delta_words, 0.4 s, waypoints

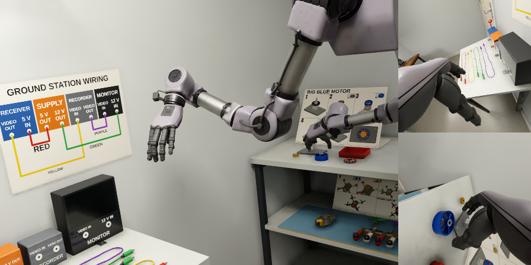R 480 458 1666, 29 80 52, -87 -1 50, 69, tips 15 4 125, 24 90 125, 5 88 125, -11 40 61, -27 39 55. L -141 262 1106, -9 100 4, 39 0 92, 96, tips 15 12 123, 26 -105 124, 5 -106 125, -16 -106 122, -40 -102 103. Base. Camera 516, -2 19 98, 99 12 0

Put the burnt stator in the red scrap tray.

R left 6 up 59 away 107 tipaway 4 ccw 2 tipleft 2 open 1t500500500i500501500m500501500r500500505l500499504 L right 0 B500500500
